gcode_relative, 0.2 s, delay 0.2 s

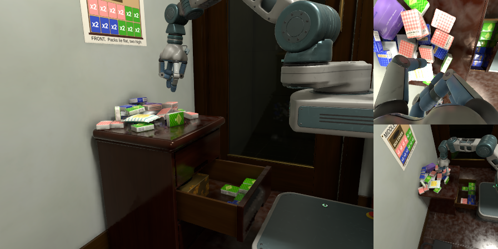R 638 6 714, 15 2 -99, -72 69 -9, 63, tips 0 -41 157, -23 0 97, 0 41 157, 15 0 129. Base. Camera 45 853 793, 52 -83 -23, -85 -52 -4

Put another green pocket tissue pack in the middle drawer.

G91 G1 X44.2 Y10.1 Z0.1 A-0.4 B-0.6 C2.8 S62.7
